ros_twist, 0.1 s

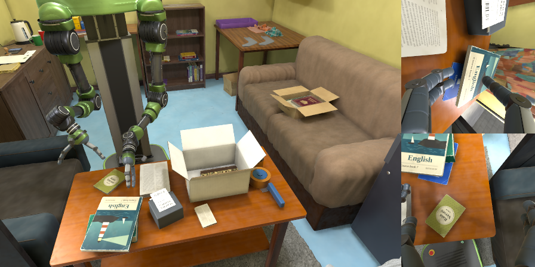R 409 -277 174, 40 -13 -91, -23 -97 3, 126, tips 0 -96 131, 12 95 133, -12 96 133. L 575 -96 99, 71 -21 -67, 65 -16 74, 51, tips 0 35 146, 12 -34 147, -12 -33 147. Base. Camera 1460 -109 956, -75 32 -58, 40 92 -2

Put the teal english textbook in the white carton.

right_twist: {linear: {x: 0.000, y: 0.000, z: 0.000}, angular: {x: 0.00, y: 0.00, z: 0.00}}
right_gripper: {position: 0.126}
right_thumb: {thumb_x: 0.000, thumb_y: 0.000, thumb_z: 0.000}
right_index: {index_x: 0.000, index_y: 0.000, index_z: 0.000}
right_middle: {middle_x: 0.000, middle_y: 0.000, middle_z: 0.000}
left_twist: {linear: {x: 0.003, y: -0.080, z: -0.079}, angular: {x: 0.04, y: -0.08, z: -0.35}}
left_gripper: {position: 0.052}
left_thumb: {thumb_x: 0.000, thumb_y: 0.000, thumb_z: 0.000}
left_index: {index_x: 0.000, index_y: 0.000, index_z: 0.000}
left_middle: {middle_x: 0.000, middle_y: 0.000, middle_z: 0.000}
cmd_vel: {linear: {x: 0.000, y: 0.000}, angular: {z: 0.00}}
